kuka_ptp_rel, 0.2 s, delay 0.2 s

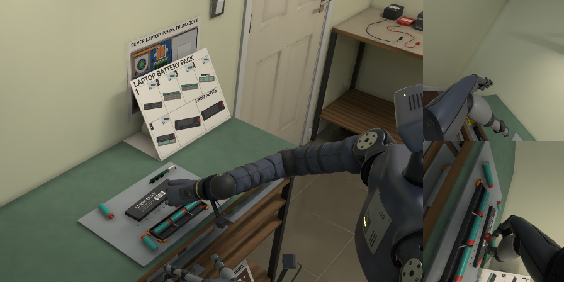R joints 44 38 -50 103 1 -87 4, 616 -304 64, 22 -76 -61, 94 32 -7, 4, tips 15 33 124, 16 61 125, 6 45 63, -10 42 56, -22 41 51. L joints 20 17 9 133 36 -63 70, 550 204 315, 59 -79 -17, -80 -55 -23, 96, tips 15 12 123, 21 -106 124, 4 -106 125, -13 -107 122, -28 -104 102. Torso joints 630. Camera 554 959 1113, -2 -83 -55, -100 -1 7

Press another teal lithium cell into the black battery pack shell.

R: PTP_REL {A1 0.22, A2 3.97, A3 -1.55, A4 2.30, A5 4.11, A6 7.06, A7 -3.44}
R: GRIP(0.0)
L: PTP_REL {A1 -0.05, A2 -0.01, A3 0.01, A4 0.01, A5 0.00, A6 0.04, A7 -0.03}
